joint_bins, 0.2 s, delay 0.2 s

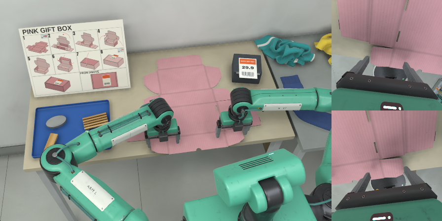R joints 92 41 -91 118 -88 88 -98, 492 -137 42, 0 3 -100, -10 -99 -3, 100. L joints 92 39 -91 114 91 -88 69, 517 132 42, 0 -3 -100, -9 -100 3, 100. Torso joints 466. Base. Camera -208 282 1286, 57 -13 -81, -24 -97 -1

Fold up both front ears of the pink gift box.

122 135 136 131 130 111 123 232 122 134 136 129 136 142 121 232 128 128 128 128
